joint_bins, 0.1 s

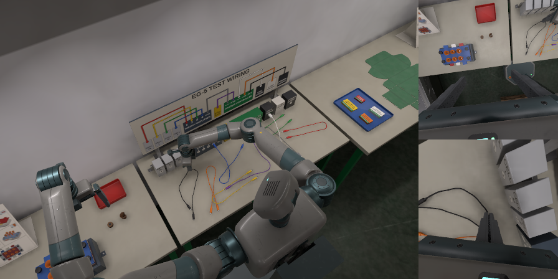R joints 81 3 -98 69 85 -79 8, 654 65 53, 0 0 -100, 86 -51 0, 2. L joints 0 125 18 91 126 -104 11, 428 552 542, 0 0 -100, 0 -100 0, 128. Torso joints 786. Base. Camera -135 354 1513, 50 -28 -82, -53 -85 -4

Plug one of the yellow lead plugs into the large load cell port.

125 127 128 124 126 130 125 0 128 128 128 128 128 128 128 255 128 128 128 128
